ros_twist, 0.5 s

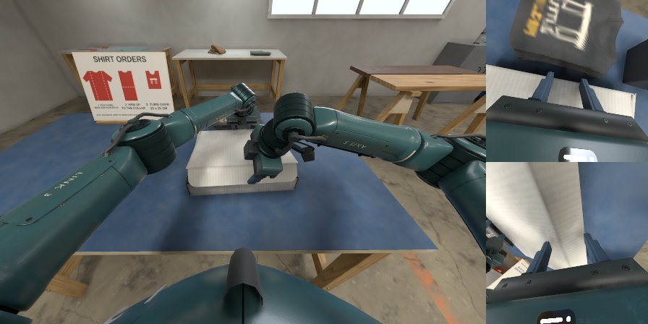R 431 -22 115, 36 28 -89, -92 -7 -39, 63. L 721 9 78, 59 4 -80, 7 -100 0, 50. Base. Head 0 42. Camera 112 0 425, 74 0 -67, 0 -100 0

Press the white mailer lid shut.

right_twist: {linear: {x: 0.023, y: 0.001, z: -0.001}, angular: {x: 0.00, y: 0.03, z: 0.00}}
right_gripper: {position: 0.063}
left_twist: {linear: {x: 0.000, y: 0.000, z: 0.000}, angular: {x: 0.00, y: 0.00, z: 0.00}}
left_gripper: {position: 0.050}
cmd_vel: {linear: {x: 0.000, y: 0.000}, angular: {z: 0.000}}
head: {pan: 0.00, tilt: 0.00}
